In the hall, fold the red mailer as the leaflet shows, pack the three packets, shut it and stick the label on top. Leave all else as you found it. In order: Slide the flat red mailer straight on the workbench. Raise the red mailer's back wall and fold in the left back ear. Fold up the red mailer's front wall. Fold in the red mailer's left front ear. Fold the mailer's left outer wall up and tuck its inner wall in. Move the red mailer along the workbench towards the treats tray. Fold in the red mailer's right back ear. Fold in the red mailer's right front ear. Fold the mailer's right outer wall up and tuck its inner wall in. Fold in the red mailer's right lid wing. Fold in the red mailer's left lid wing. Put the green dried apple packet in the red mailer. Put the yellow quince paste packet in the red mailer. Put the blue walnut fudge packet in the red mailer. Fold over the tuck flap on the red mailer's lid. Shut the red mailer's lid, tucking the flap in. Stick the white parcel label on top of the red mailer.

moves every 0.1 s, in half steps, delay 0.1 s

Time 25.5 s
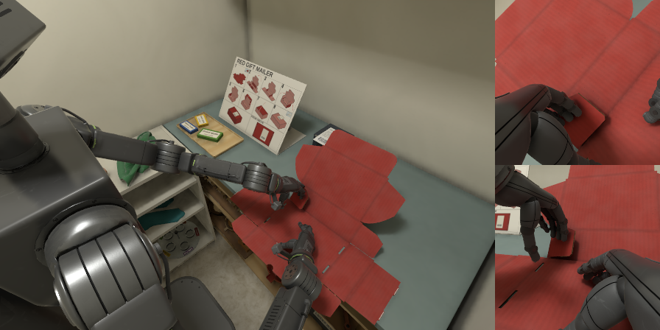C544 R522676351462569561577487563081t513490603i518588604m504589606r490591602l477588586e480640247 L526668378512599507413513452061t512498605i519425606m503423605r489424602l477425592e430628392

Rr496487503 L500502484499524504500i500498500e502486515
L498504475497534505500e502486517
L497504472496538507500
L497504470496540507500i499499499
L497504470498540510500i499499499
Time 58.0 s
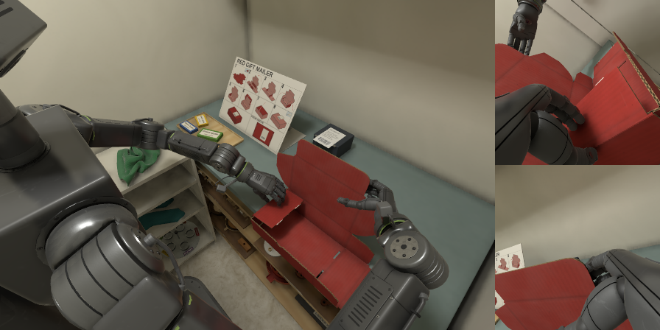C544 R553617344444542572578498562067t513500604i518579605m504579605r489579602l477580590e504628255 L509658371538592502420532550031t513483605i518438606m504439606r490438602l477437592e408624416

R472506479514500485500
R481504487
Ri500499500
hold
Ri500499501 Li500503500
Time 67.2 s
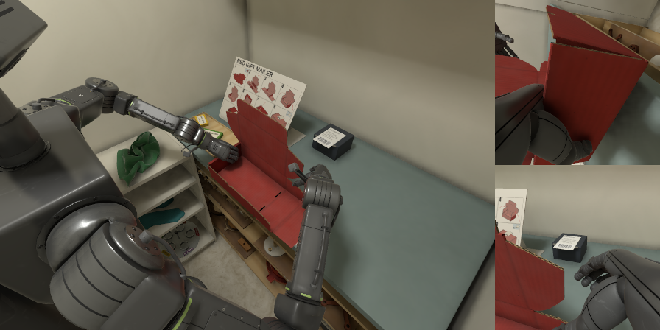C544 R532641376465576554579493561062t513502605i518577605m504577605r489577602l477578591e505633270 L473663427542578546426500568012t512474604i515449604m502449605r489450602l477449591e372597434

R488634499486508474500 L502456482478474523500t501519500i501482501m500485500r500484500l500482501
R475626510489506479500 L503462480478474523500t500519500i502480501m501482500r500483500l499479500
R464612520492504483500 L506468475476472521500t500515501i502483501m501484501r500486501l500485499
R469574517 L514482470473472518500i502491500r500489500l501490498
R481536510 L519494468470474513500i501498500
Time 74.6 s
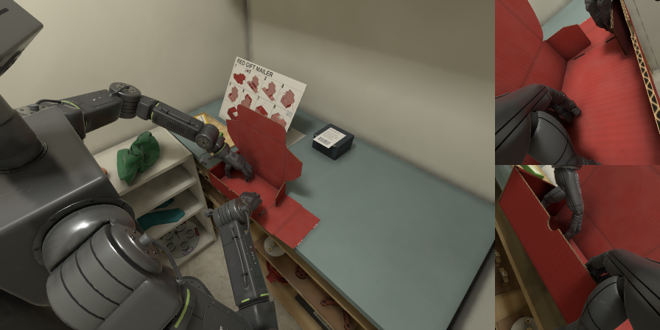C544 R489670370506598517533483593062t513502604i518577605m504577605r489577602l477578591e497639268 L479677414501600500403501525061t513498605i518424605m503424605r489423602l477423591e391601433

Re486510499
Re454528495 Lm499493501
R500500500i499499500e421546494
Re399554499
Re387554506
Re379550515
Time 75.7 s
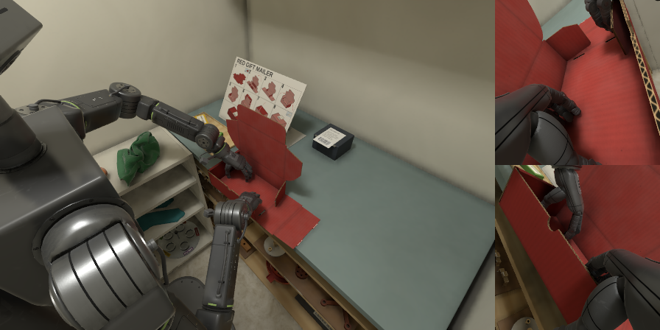C544 R488670370505598517533483593062t513502604i517576605m504577605r489577602l477578591e469652270 L479677413501600500403501525061t512497605i518424605m503423605r489423602l477423591e391601433

hold
R521464497514500495500i500500501 Lm500493501
R536434497525500490500e511494480
R536436497523500491500e488500489
R521466499514500495500e454512511
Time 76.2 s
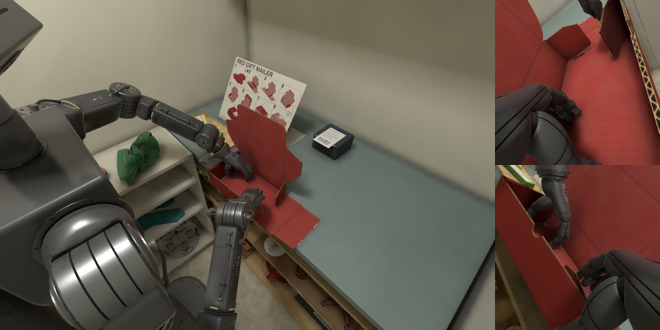C544 R492663370509596525532474591062t513502604i518576606m504577605r489577602l477578591e470652269 L479677414501600500403501525061t513498604i518424605m503423605r489423602l477423591e391601433

R506490500i500500499e427518527
R503500497504502499500t500505500m500497500r500496500l500497501e422516524 Lt502495501
R509496482514510493500t500510500i500495499m500491500r500491500l500491501e438504484
R515492465524516487500t500513500i500489500m500488500r500488500l500488501e452490445
R521490452531522483500t500511500i500487500m500488500r500488500l500489500e448482421 Lm499494501
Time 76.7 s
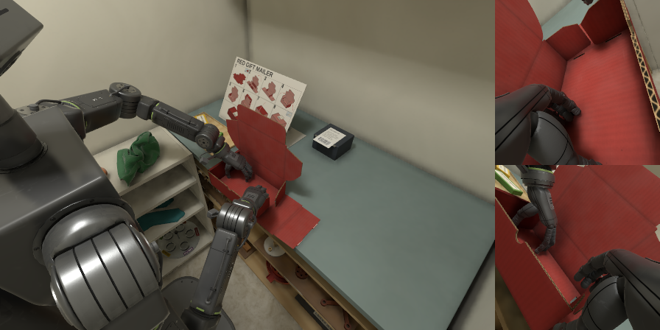C544 R494660369512594532533465588052t513508604i518573605m504571605r489571602l477571592e458654271 L479677414501600500403501525061t513497605i518424605m504423605r489423602l477423591e391601433

R520494447535524484500t500504500i500497500m500499500r500496500l500497500e433478423
R517504449535524482500t501517497i500492499m500496499r500496500l500498500e408476440
R513520450535526482500t500502500i500497500m500497500 Lt502496500
R508540452535526478500t501508498i500493499m500495499
R503558455533526477500t502518494i500487497m500491498
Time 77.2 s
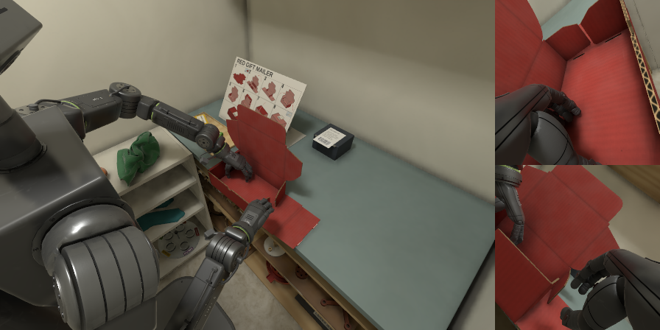C544 R499661357533578552542438566027t513522603i518561605m504561605r489562602l477564592e438648255 L479677413501600500403501525061t512498604i518424605m503423605r489423602l477423591e391601433

R499568456531526475500t500496501i500500501m500499500
R498570458531526475500i500504501m500502501
R498572460531526475500e438490534
R500578467529526476500e472502536
R503598480526524478500e512520544 Lm500494501
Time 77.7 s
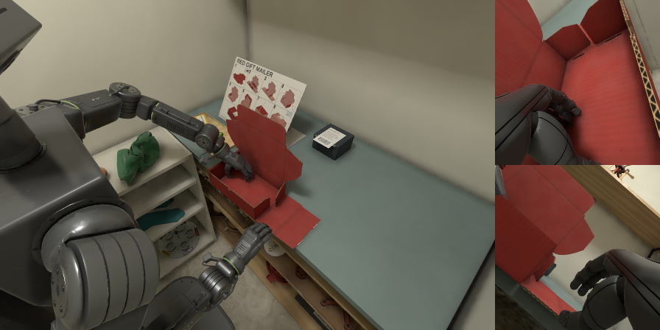C544 R499674349555559560539419544029t513519604i518560605m504561605r489561602l477564592e423644257 L479677413501600500403501525061t512497604i518424605m503423605r489423602l477423591e391601433

R515610500522522479500e553536553
R537594526517514484500e582544558
R556560541509504490500 Lt502497501m500495501
R551508534503494495500
R533466515500488498500
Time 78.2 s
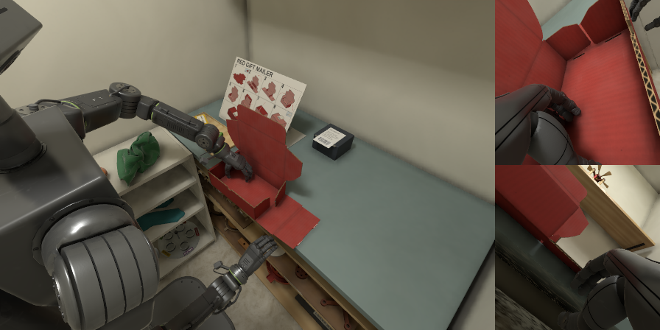C544 R505691352568542560531409528031t513518604i518561605m504561605r489561602l477564592e434651268 L479677414501600500403501525061t513498604i518424605m503423605r489423602l477423591e391601433

R520440503498486501500
R516430502494484507500
R517426506486482513500
R515426508479480519500
R509424513474478522500i500504501 Lt501498500m501499501
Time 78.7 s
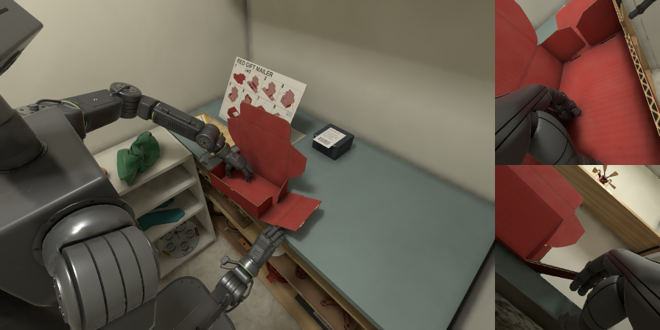C544 R510679354559548565532412536029t513518604i518558605m504561605r489561602l477564592e438650262 L479677413500600500403500525062t513496605i518424605m503419605r489423602l477423591e391601433

R503426519470476521500i500505501 Lt500497500i500502500m501501500
R502426525470474521500 Lt500492500i500505500m501504500
R499432529470472519500i501506501 Lt500487499i500507500m501506500
R491444535472470514500i500501500 Lt500491500i500504500
R483454543475468510500i500499500 Lt500494500i500502500
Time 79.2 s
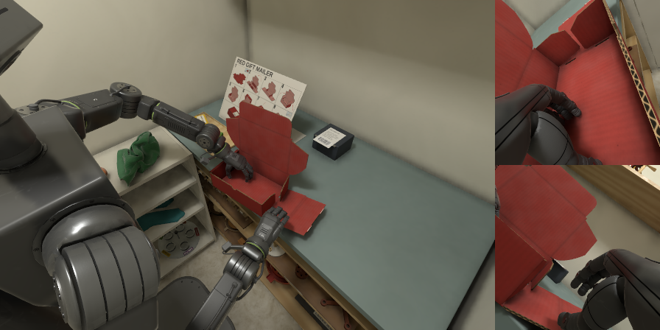C544 R510664359537570561536428560032t513518604i518563606m504561605r489561602l477564592e446649255 L479677413500600500403500524058t513494605i518427605m503420605r489423602l477423591e392601433

R478460548476466506500 Lt500498500i500500501m500505500
R479464550478464505500 Lt500500501i500499500
R485474544479462501500i500499500 Lt500501500i500498500m500502500
R493484535480460499500 Lt500502500
R501492529480458497500
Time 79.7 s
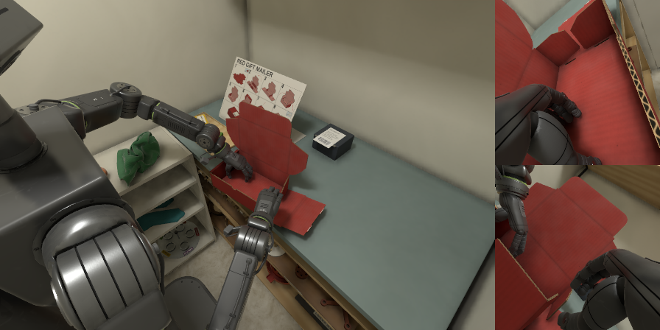C544 R505656368520581555519441579031t513518604i518561606m504561605r489561602l477564592e466649257 L479677413500600500403500525054t513493605i518427605m503425605r489423602l477423591e392601433

R504496526483458496500 Lt500503500i500497500m500499501
R506500524483458494500
R506502524484458492500
R508504525484458490500
R508506527486458488500
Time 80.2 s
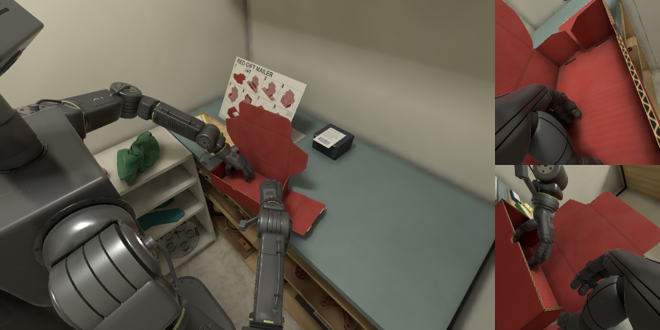C544 R505656374508587548490453588031t513518604i518561606m504561605r489561602l477564592e493639260 L479677413500600500403500525055t513494604i518427605m503425605r489423602l477423591e391601433

R508508527486460488500e560466542
R506510524487460486500
R506510524487460484500 Lt500503500
R504510524487462484500
R504506517492474490500
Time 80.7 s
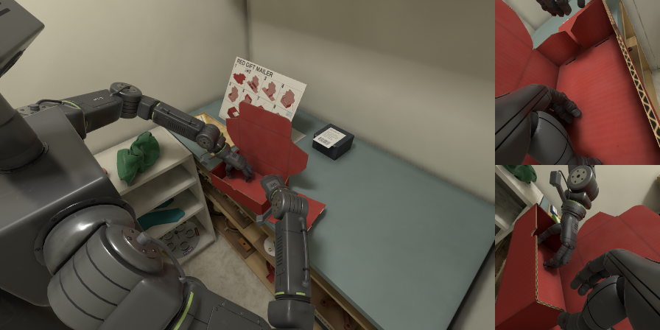C544 R507658379503591540460464584031t513518604i518561606m504561605r489561602l477564592e506632268 L479677413500600500403500525055t513494604i518427605m503426605r489423602l477423591e391601433

hold
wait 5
R498500501
hold
hold
hold
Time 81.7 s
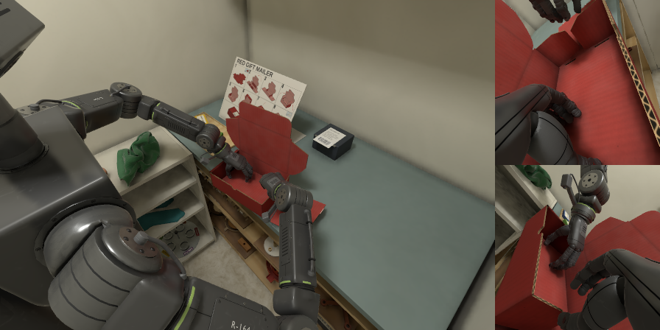C544 R507659380503592538452468581031t513518604i518561606m504561605r489561602l477564592e508630273 L479677413500600500403501525055t513494604i518427605m503426605r489423602l477423591e391601433

R492496500493512502500
R484492498488526507500
R480488499485536511500
R478488498485540511500
R478488498483540510500
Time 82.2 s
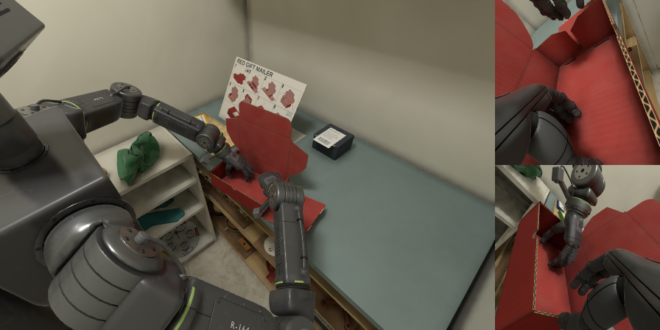C544 R504657380504595530468473591031t513518604i518561606m504561605r489561602l477564592e507632273 L479677413500600500403500525055t513494604i518427605m503426605r489423602l477423591e391601433

R478488498483540510500
R476492496485540511500
R472498495487540509500
R471504493487542509500
R469506492488542507500
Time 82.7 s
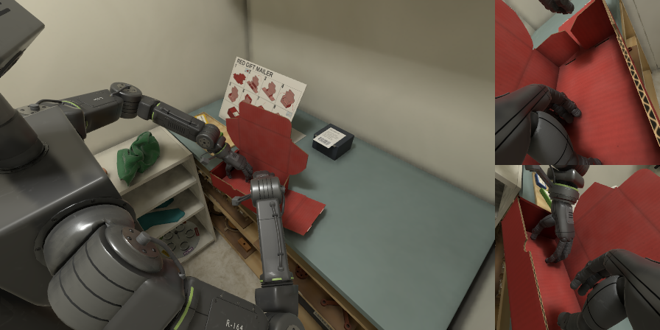C544 R499656378505598519496481598031t513518604i518561606m504561605r489561602l477564592e503636275 L479677413500600500403500525055t513494604i518427605m503426605r489423602l477423591e391601433

R469508492490542508500
R468512494490542508500
R474540497488542507500 L494510500
R477568500488540507500 L494506500
R476562496493532504500 L494504500
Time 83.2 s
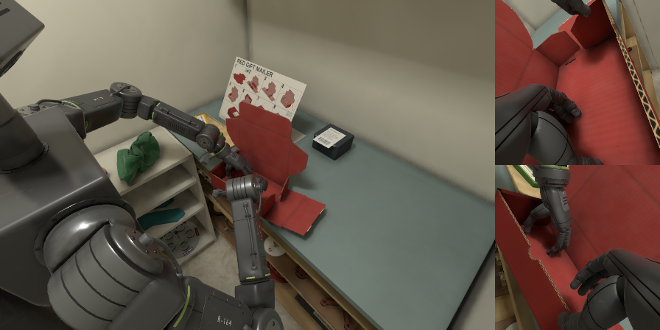C544 R493660377503599510528490595031t513518604i518561606m504561605r489561602l477564592e494643279 L479677413500600500403500525055t513494604i518426605m503425605r489423602l477423591e391601433

R473536491498524500500
R471512484500520498500 L495504497500506500500
R469504484502518499500 L495504495500512500500
R469502484502518499500 L496504493500518500500
R469500486502518499500e456516495 L496504493501522502500
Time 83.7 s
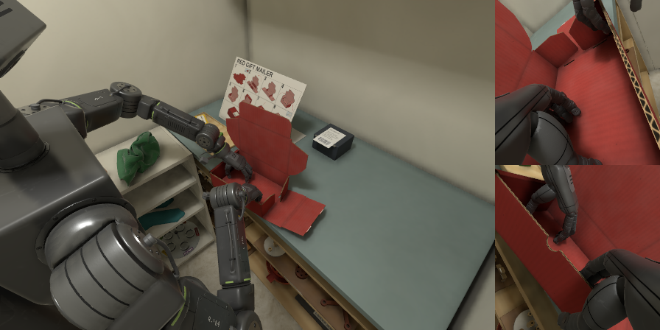C544 R488667375504600508545491589031t513518604i518562606m504561605r489561602l477564592e484648279 L479677413501600499404501529058t513495604i518425605m503424605r489423602l477423591e391601433

R466498489505516497500e405532501 L496504493501522502500
R470494486505518497500e354538504 L496506493500520500500
R487462484510518492500e369530504 L495510495500514500500
R507432479518516484500i500497499e423512495 L495516497
R520438464529514476500 L497518497
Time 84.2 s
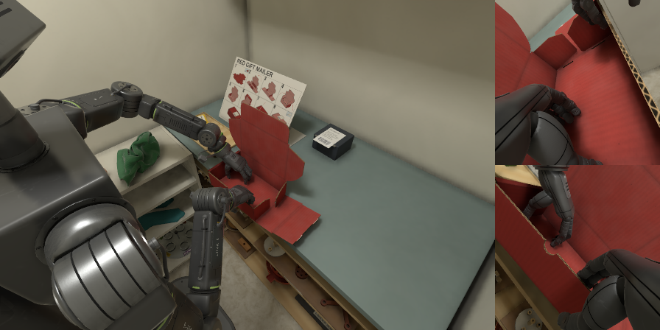C544 R482663372508599512556486582032t513518604i518563606m504562605r489561602l477564592e464654279 L478677412501600500409501541059t514496604i518425605m503426605r489423602l477423591e392600433

R522470446534512473500i500496499
R520498431536512472500i500499500
R519510426536512470500i500501500
R516514428537512468500
R517522432535512468500
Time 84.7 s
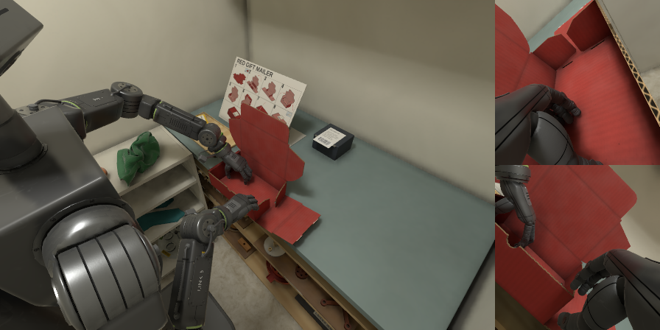C544 R487658360529589534558455568031t513518604i518560605m504561605r489561602l477564592e456652260 L479677412501600500409501541059t514497604i518425605m503426605r489423602l477423591e392601433

R515540442535514468500e397456426
R513560448533514467500e386462461
R507576454529514466500e421474480
R506582460527512468500
R508584467527512468500
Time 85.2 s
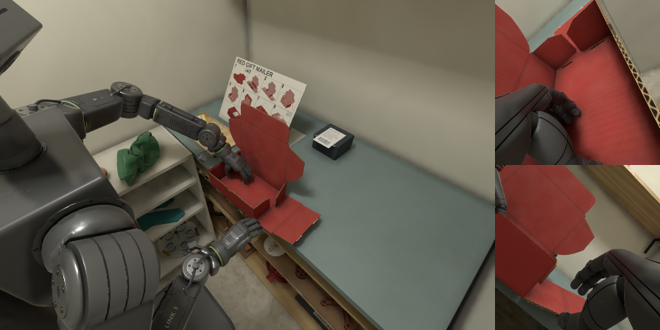C544 R492668349553569549550428547031t513518604i518561605m504561605r489561602l477564592e437643245 L478677412501600500409501541059t513497604i517425605m503426605r489423602l477423591e393601433

R513586474529514468500
R516602487526516470500
R516616502523518473500
R512590509515514481500
hold
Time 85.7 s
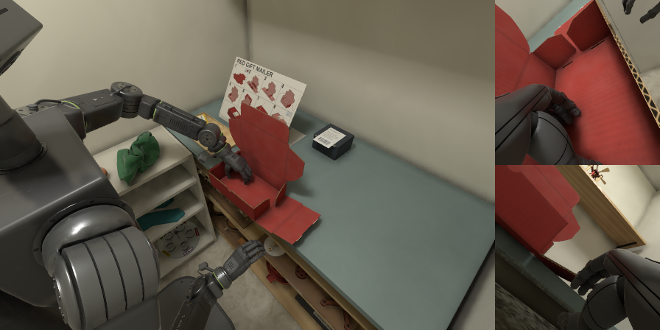C544 R495689345572544553536410526031t513518604i518561605m504561605r489561602l477564592e448648251 L479677412501600500409501541059t513497604i517425605m503427605r489423602l477423591e392601433

R502516500
hold
hold
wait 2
R502502500
hold
